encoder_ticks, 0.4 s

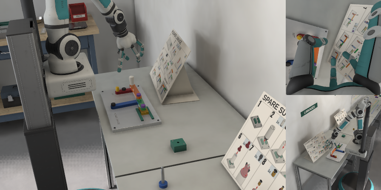R joints -31 -3 145 -2 15 71, 406 204 194, 34 19 -92, 76 -63 15, 60, tips 0 -38 146, 112 -36 130, 22 30 147, -22 31 146, -112 -36 130. Torso joints 749. Base. Camera 20 -1519 803, 21 88 -42, 96 -27 -7
1698,2018,3693,2020,2217,2857,60,0,-38,146,112,-36,130,22,30,147,-22,31,146,-112,-36,130,749,0,0,2048

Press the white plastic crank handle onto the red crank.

1698,2026,3684,1908,2088,2969,60,0,-38,146,113,-37,130,22,31,147,-22,31,146,-113,-36,129,749,0,0,2048
